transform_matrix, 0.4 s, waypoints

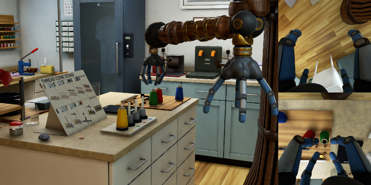R 601 -337 1026, 0 0 -100, 84 54 0, 59, tips 0 -39 179, 39 0 179, 0 39 179, -39 0 179. L 150 746 1099, 0 0 -100, 0 -100 0, 195, tips 0 110 179, 110 0 179, 0 -110 179, -110 0 179. Base. Camera 248 2052 1376, 18 -97 -17, -98 -18 0
right matrix: -0.544 0.839 0.002 0.601 0.839 0.544 0.004 -0.337 0.002 0.004 -1.000 1.026; gripper: 0.059; thumb: 0.000 -0.039 0.179; index: 0.039 0.000 0.179; middle: 0.000 0.039 0.179; ring: -0.039 0.000 0.179
left matrix: 1.000 -0.001 -0.001 0.150 -0.001 -1.000 0.000 0.746 -0.001 0.000 -1.000 1.099; gripper: 0.195; thumb: 0.000 0.110 0.179; index: 0.110 0.000 0.179; middle: 0.000 -0.110 0.179; ring: -0.110 0.000 0.179
base: 0.000 0.000 0.000

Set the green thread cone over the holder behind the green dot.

right matrix: -0.543 0.840 0.001 0.600 0.840 0.543 -0.002 -0.335 -0.002 0.000 -1.000 0.948; thumb: 0.000 -0.040 0.179; ring: -0.040 0.000 0.179
left matrix: 1.000 -0.001 -0.002 0.150 -0.001 -1.000 0.001 0.747 -0.002 -0.001 -1.000 1.098
